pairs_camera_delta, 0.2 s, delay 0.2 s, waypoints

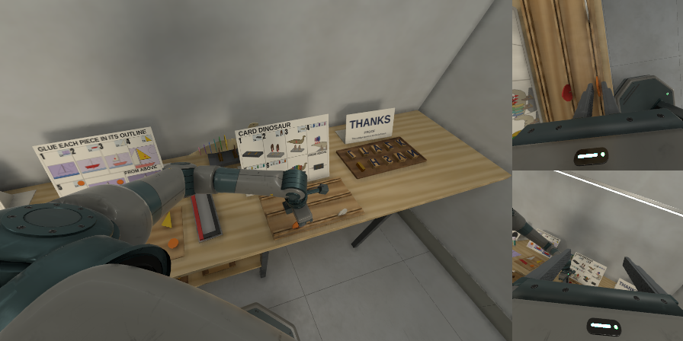R 477 37 137, -53 -59 60, 82 -55 19, 128. L 167 188 761, 24 58 78, 27 73 -62, 20. Base. Head 27 49. Camera 776, 0 -65 -76

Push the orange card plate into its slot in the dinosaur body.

R: position x=-1 y=+0 z=+0 rotation rx=+0.0 ry=+0.1 rz=-0.1 | L: position x=+0 y=-5 z=-5 rotation rx=+0.2 ry=-0.3 rz=-0.2 grip=-20 | base forward=+0 left=+0 turn_left=+0.0 | head pan=-0.4 tilt=-0.7
